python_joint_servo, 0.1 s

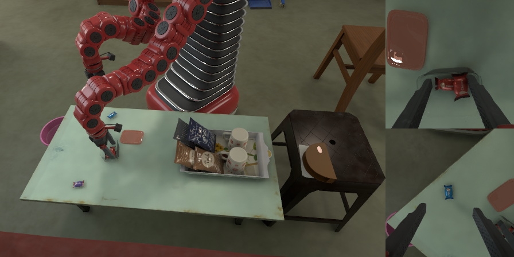R joints 0 9 -35 25 -74 -39 -8, 509 -8 149, 2 1 -100, 0 100 1, 80. L joints -5 16 5 12 6 -35 -33, 614 191 33, -11 0 -99, 52 85 -5, 61. Torso joints 335. Camera 700 818 870, -40 -46 -79, -76 65 0
right.servo_j([-0.002, 0.149, -0.619, 0.429, -1.298, -0.681, -0.148])
right.gripper.move(0.080)
left.servo_j([-0.083, 0.284, 0.088, 0.218, 0.108, -0.613, -0.582])
left.gripper.move(0.061)
torso.move(0.335)

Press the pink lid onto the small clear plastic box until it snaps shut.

right.servo_j([-0.006, 0.151, -0.619, 0.429, -1.301, -0.683, -0.148])
left.servo_j([-0.078, 0.285, 0.086, 0.215, 0.113, -0.611, -0.587])
left.gripper.move(0.080)
